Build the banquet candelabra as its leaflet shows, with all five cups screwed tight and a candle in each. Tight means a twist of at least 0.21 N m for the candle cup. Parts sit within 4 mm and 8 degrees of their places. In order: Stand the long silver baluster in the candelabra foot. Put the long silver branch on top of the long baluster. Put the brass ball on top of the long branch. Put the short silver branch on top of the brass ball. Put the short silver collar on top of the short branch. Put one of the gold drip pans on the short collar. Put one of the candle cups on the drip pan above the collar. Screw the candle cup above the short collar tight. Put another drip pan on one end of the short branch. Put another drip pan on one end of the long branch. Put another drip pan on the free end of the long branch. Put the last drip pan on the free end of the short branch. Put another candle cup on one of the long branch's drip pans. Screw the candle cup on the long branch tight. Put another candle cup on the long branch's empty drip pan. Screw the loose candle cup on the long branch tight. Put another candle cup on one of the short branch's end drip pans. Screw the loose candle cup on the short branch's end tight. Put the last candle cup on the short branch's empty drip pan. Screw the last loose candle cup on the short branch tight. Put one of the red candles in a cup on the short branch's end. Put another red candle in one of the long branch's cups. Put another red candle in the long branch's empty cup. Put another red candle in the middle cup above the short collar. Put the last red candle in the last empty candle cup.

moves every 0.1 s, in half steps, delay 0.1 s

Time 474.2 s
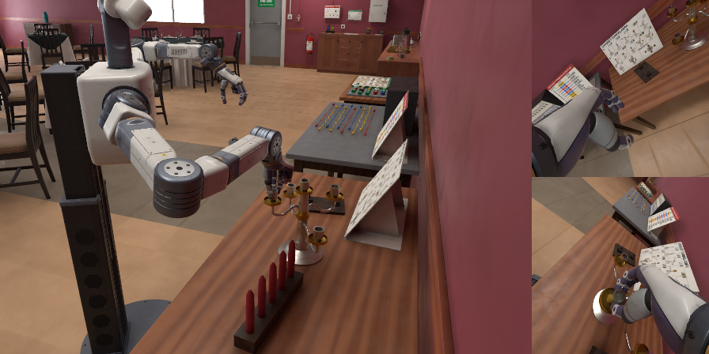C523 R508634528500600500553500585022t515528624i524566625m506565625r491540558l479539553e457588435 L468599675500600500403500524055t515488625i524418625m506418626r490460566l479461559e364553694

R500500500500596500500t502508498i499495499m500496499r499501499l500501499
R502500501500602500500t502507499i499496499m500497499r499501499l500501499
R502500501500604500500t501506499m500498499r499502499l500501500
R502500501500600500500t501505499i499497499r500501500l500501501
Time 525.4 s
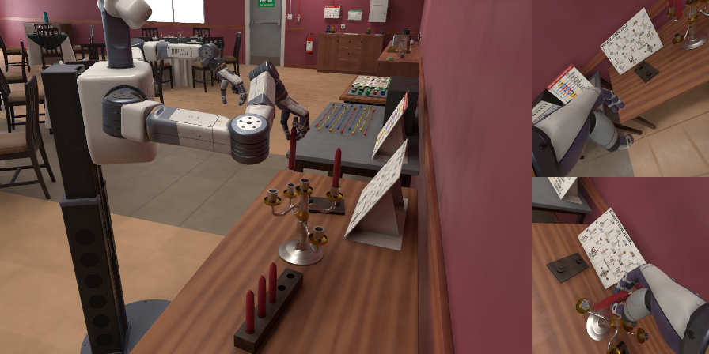C523 R525604568500600499598500518013t516530624i524558625m507558625r490543556l478542551e492579484 L468599675500600500403500524055t515488625i524418625m506418626r490460566l479461559e364552694

R502540508e498516499
R500524500
hold
hold
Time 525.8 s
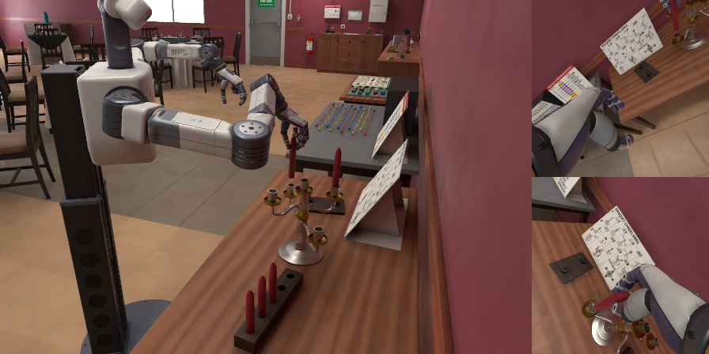C523 R526612570500600500598500519013t516530624i524558625m507558625r490543556l478542551e492581484 L468599675500600500403500524055t515488625i524418625m506418626r490460566l479461559e364553694

hold
R502512501
R504524501
R503530499
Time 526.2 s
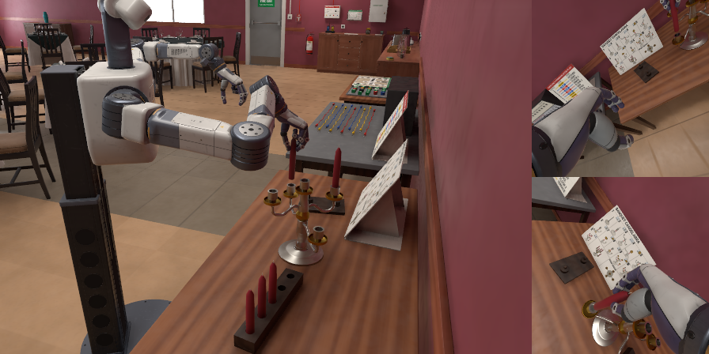C523 R526614570500600500598500519013t516530624i524558625m507558625r490543556l478542551e492583484 L468599675500600500403500524055t515488625i524418625m506418626r490460566l479461559e364553694

R501526498
R500520500
R500514500
R499510502
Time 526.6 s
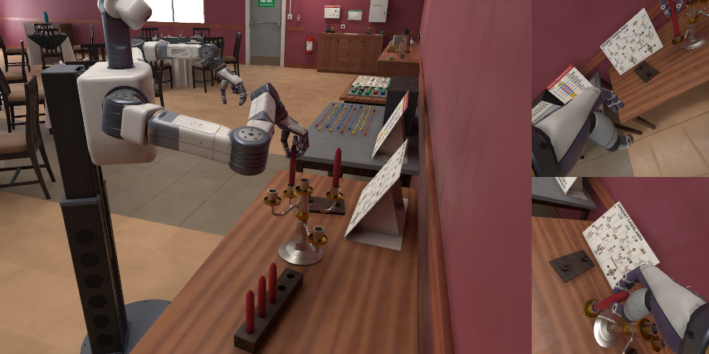C523 R526619570500600500598500519013t516530624i524558625m507558625r490543556l478542551e491585483 L468599675500600500403500524055t515488625i524418625m506418626r490460566l479461559e364553694

R500510500
hold
hold
hold
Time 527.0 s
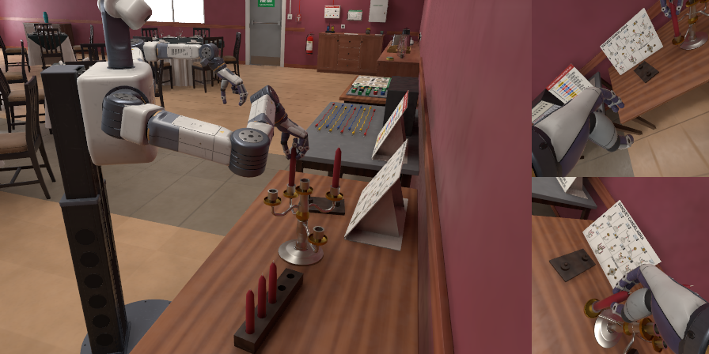C523 R526620570500600500598500519013t516530624i524558625m507558625r490543556l478542551e491586483 L468599675500600500403500524055t515488625i524418625m506418626r490460566l479461559e364553694

R500510500
R500518500
R500520500
R500514500t501510498i499494498m500496499
Rt500503499i499498499m500499499
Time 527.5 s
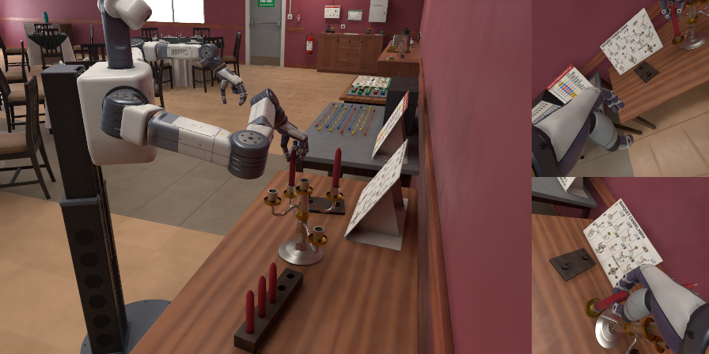C523 R526623570500600500598500519013t516530624i524558625m507558625r490543556l478542551e491588483 L468599675500600500403500524055t515488625i524418625m506418626r490460566l479461559e364553694

Rt500499500i500501500m500501500
Rt500497500i500503500m500503500
Rt500495500i500505500m500505500
Rt500489500i501514500m500515500r500498504l501498504
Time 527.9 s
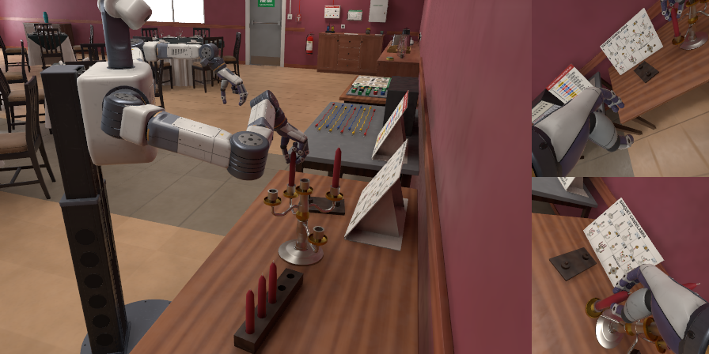C523 R526624570500600500598500519018t515528624i524561625m507560625r490543556l478542551e491588483 L468599675500600500403500524055t515488625i524418625m506418626r490460566l479461559e364553694

Rt500493500i500512500m500512500l500499503
Rt500497500i499507500r500498507l501498506
Rr500500504l500499503
Rr500500504l500500503
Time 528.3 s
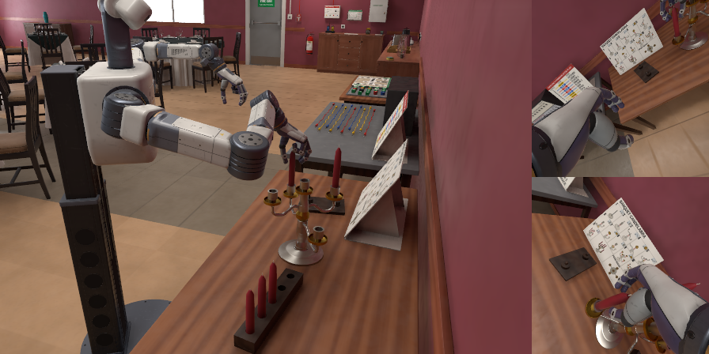C523 R526624570500600500598500519037t515520624i524573625m507573625r490541562l478540556e491588483 L468599675500600500403500524055t515488625i524418625m506418626r490460566l479461559e364553694

Rl500500502
R500488500r500500502
R500474500r500500502
R499458502l500500501e506472502
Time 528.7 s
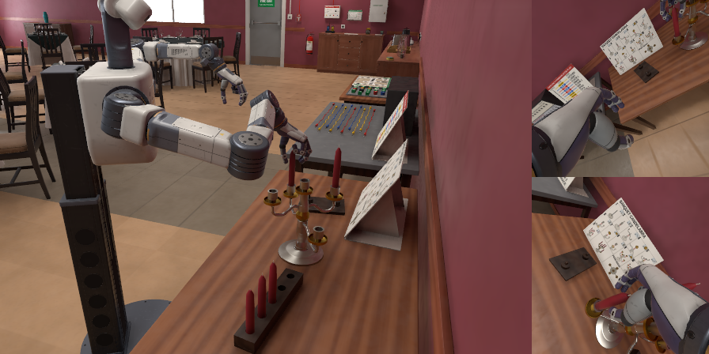C523 R526622570500600500598500519037t515521624i523572625m507573625r490541565l478540558e491587483 L468599675500600500403500524055t515488625i524418625m506418626r490460566l479461559e364553694

R499448502r500499501
R500440500
R500436500
R500438500l501499501
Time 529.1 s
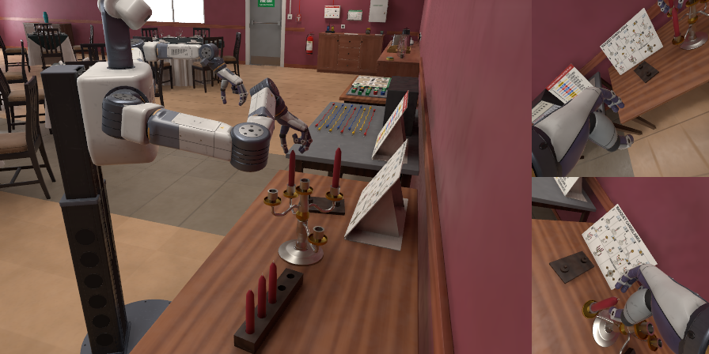C523 R526611570501600500598499519037t515521624i523572625m507573625r490540566l478540559e492580484 L468599675500600500403500524055t515488625i524418625m506418626r490460566l479461559e364553694

R500442500
R500454500
R500468500
R500484500
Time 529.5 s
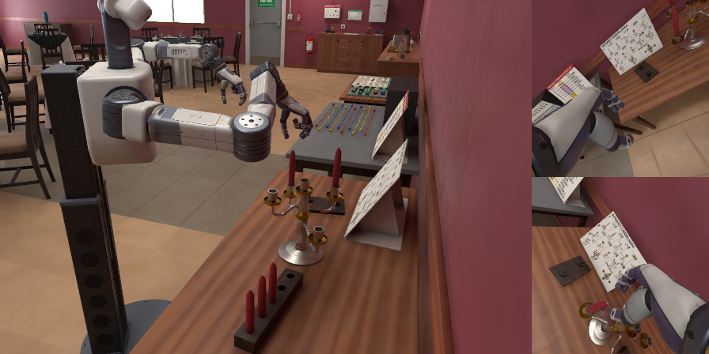C523 R526600570500600500598500519037t515521624i523572625m507573625r490540566l479539560e493575486 L468599675500600500403500524055t515488625i524418625m506418626r490460566l479461559e364553694

hold
hold
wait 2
R499502497502500501500
R499504494504498505500
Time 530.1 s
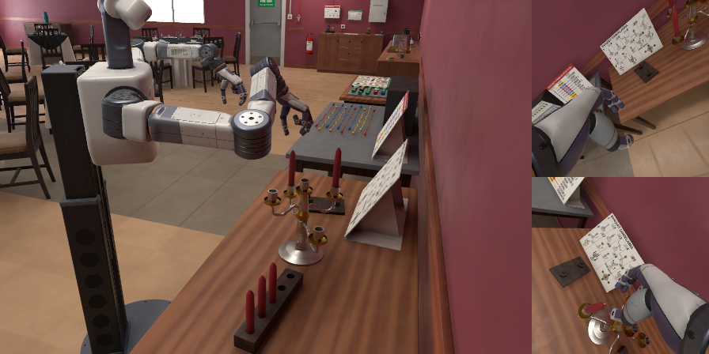C523 R526599570500600500598500519037t515521624i523572625m507573625r490540566l479539560e493575486 L468599675500600500403500524055t515488625i524418625m506418626r490460566l479461559e364553694

R499508487506498509500
R499510483508498510500e492532480
R498512477509496511500e489540476
R498516470511496512500e485546468
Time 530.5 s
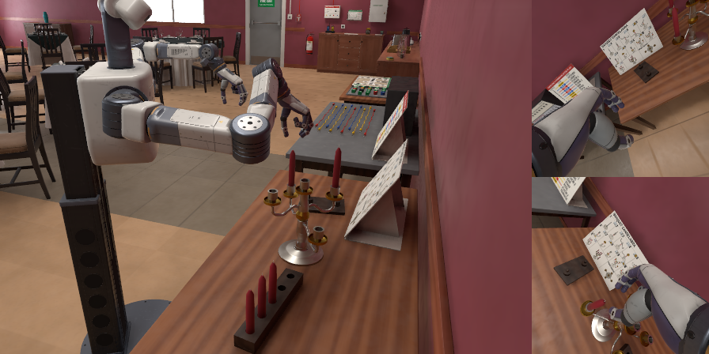C523 R525600568494600504598505521037t515521624i523572625m507573625r490540566l479539560e492581482 L468599675500600500403500524055t515488625i524418625m506418626r490460566l479461559e364552694

R499518461513496513500e479552462
R499518454516496513500e473558458
R499520444517496514500e467558452
R498520434517496514500e460558447
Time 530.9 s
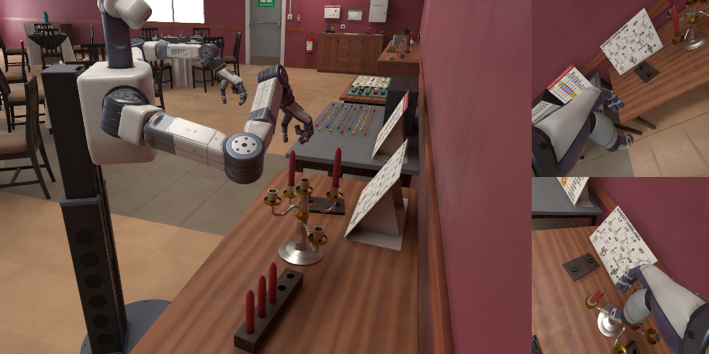C523 R525604560485598514596511525037t515521624i523572625m507573625r490540566l479539560e486592473 L468599675500600500403500524055t515488625i524418625m506418626r490460566l479461559e364553694

R500520423517498511500e453558445
R500520413516500508500e445556442
R497520407514500507500e439552440
R495520399514500504500e431546438
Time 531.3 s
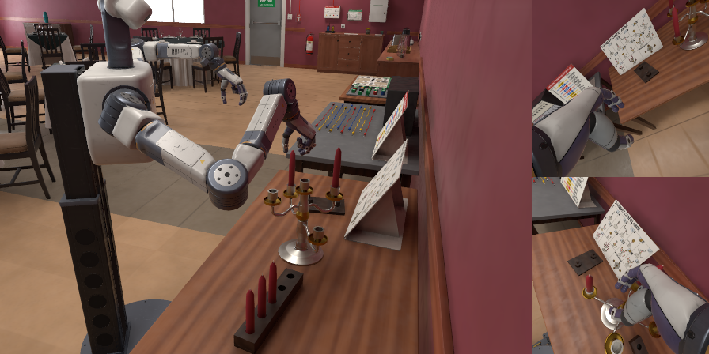C523 R524608543477594526595515527037t515521624i523572625m507573625r490540566l479539560e475604461 L468599675500600500403500524055t515488625i524418625m506418626r490460566l479461559e364553694

R492518392512502501500e426538434
R487514386507502497500e423528435
R482508385502502494500e423516439
R480502386498500492500e422506441
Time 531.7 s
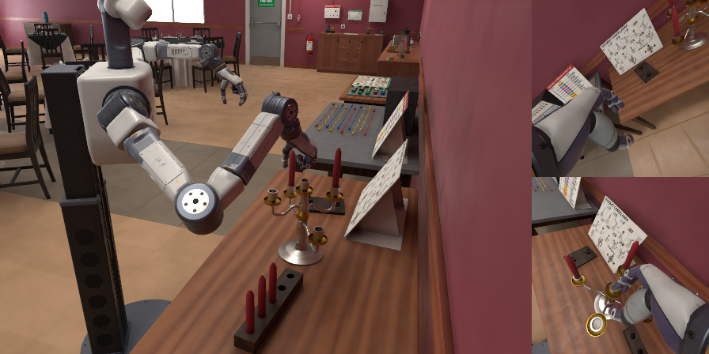C523 R522611520478592533595513528037t515521624i523572625m507573625r490540566l479539560e459610447 L468599675500600500403500524055t515488625i524418625m506418626r490460566l479461559e364553694

R479498387495498489500e424498445
R478494389492498490500e429490448
R477490394489496491500e433484453
R474486401488496492500
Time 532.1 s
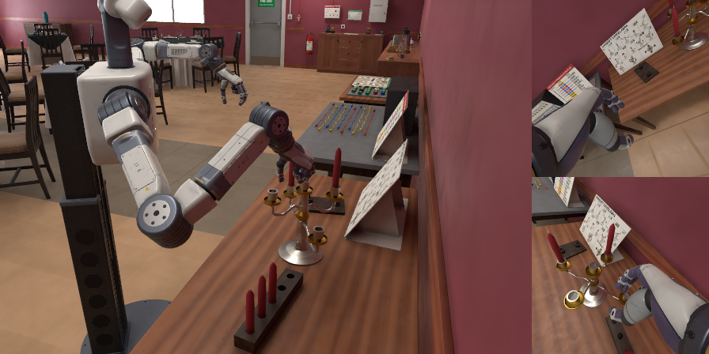C523 R518610497485594529596507528037t515521624i523572625m507573625r490540566l479539560e443609436 L468599675500600500403500524055t515488625i524418625m506418626r490460566l479461559e364553694

R473480410487494491500e445472464
R474476420484494492500e450468467
R477472430482492491500e458464470
R478470442484490492500e464464474
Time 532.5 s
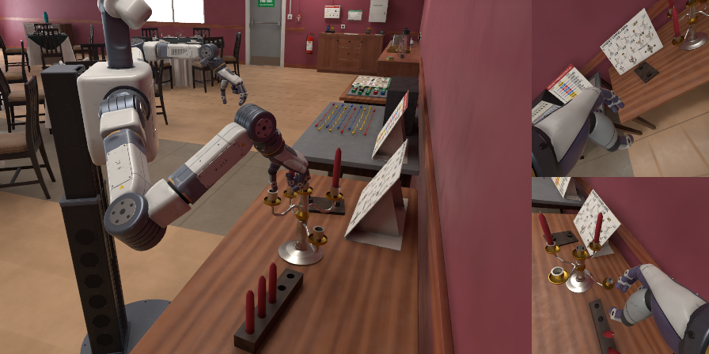C523 R513606478490598519595503531037t515521624i523572625m507573625r490540566l479539560e432603429 L468599675500600500403500524055t515488625i524418625m506418626r490460566l479461559e364552694

R482470452484490492500e469464477
R485470461486490493500e474466481
R487472470486490493500e479468484
R488474478487490494500e484472487
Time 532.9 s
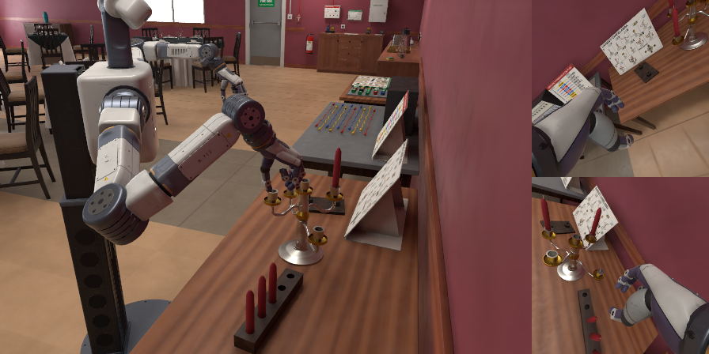C523 R509600468496600508592501538037t515521624i523572625m507573625r490540566l479539560e427596425 L468599675500600500403500524055t515488625i524418625m506418626r490460566l479461559e364553694

R491478484490492493500e487478491
R493482488493494496500e490482493
R497486491494496498500e494486494
R497492493496496499500e498490496
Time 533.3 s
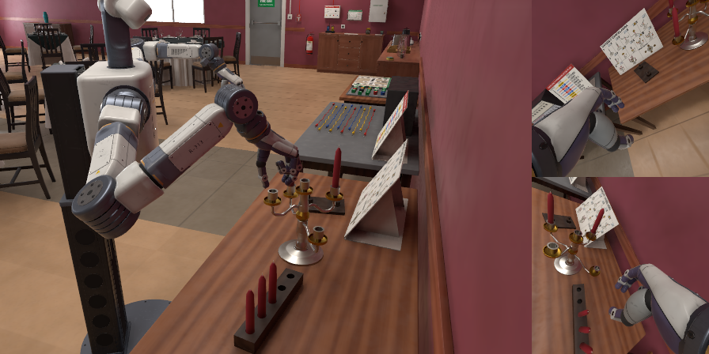C523 R508596464500600501590500543037t515521624i523572625m507573625r490540566l479539560e425592423 L468599675500600500403500524055t515488625i524418625m506418626r490460566l479461559e364552694

hold
R500500500500500500500
hold
hold
R500496500
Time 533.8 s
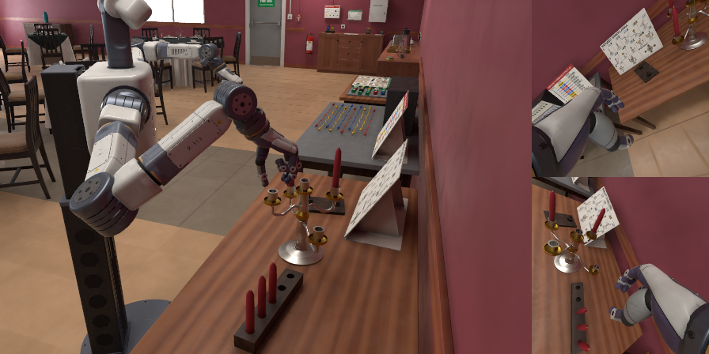C523 R508595464500600500590500544037t515521624i523572625m507573625r490540566l479539560e425591423 L468599675500600500403500524055t515488625i524418625m506418626r490460566l479461559e364553694

R500498500
R500514500
R500538500t500495500i500505500m500505500
R502560501
